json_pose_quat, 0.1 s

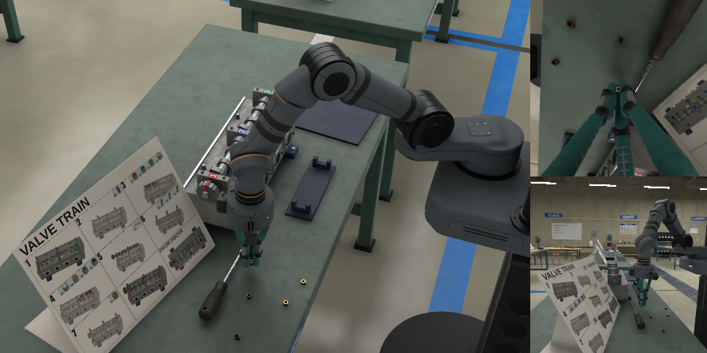R 503 310 35, 0 0 -100, 42 91 0, 8. Base. Camera 58 1404 1320, 27 -70 -66, -93 -36 1
{"arm": {"position": [0.503, 0.310, 0.035], "rotation": [0.001, 0.215, 0.977, 0.002], "gripper": 0.008}, "base": [0.000, 0.000, 0.000]}

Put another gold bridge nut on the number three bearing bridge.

{"arm": {"position": [0.508, 0.294, 0.078], "rotation": [-0.002, 0.167, 0.986, 0.000], "gripper": 0.000}}
